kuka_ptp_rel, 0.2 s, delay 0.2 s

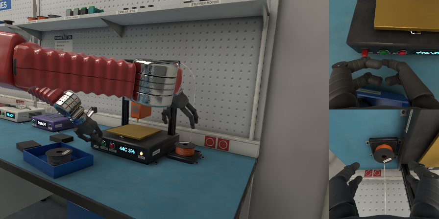R joints 75 72 -67 83 -110 69 119, 605 -581 1036, 48 -15 -87, 30 95 0, 111, tips 18 -64 147, 18 64 147, -18 64 147, -18 -64 146. L joints 92 -16 -114 74 -128 61 3, 546 -226 919, 62 -18 -77, -28 -96 1, 0, tips 1 0 147, 18 -11 108, -18 -11 108, -18 11 108. Torso joints 472. Camera -307 -698 1226, 97 20 -15, 21 -98 6

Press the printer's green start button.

R: PTP_REL {A1 0.21, A2 0.02, A3 0.09, A4 -0.03, A5 0.08, A6 0.23, A7 -0.11}
R: GRIP(112.0)
L: PTP_REL {A1 2.63, A2 1.12, A3 2.19, A4 3.92, A5 1.49, A6 2.59, A7 0.64}
SET_torso({t1 -2.0})
